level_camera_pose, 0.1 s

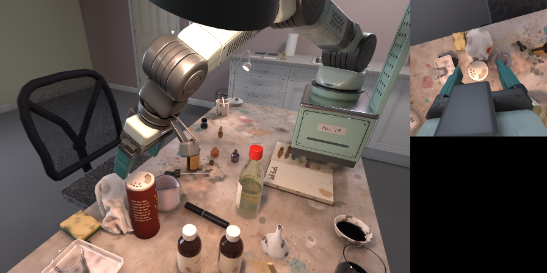R -131 270 390, -40 89 22, 48 0 88, 81. Camera 473, 1 48 88, 100 -3 0
R467568347460589522548500588081

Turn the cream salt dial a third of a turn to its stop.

R466573346460589522548500588075
